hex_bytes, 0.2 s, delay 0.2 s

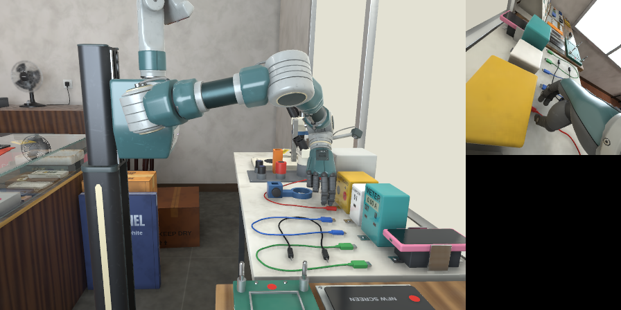R 263 322 877, 4 100 0, -19 1 -98, 26, tips 15 26 125, 24 68 125, 6 67 125, -10 41 66, -21 40 59. Base. Camera 358, 0 22 97, 100 -1 0

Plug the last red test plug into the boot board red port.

81580581E800800800B9E800800800800800800800800800800800800800800800800800800
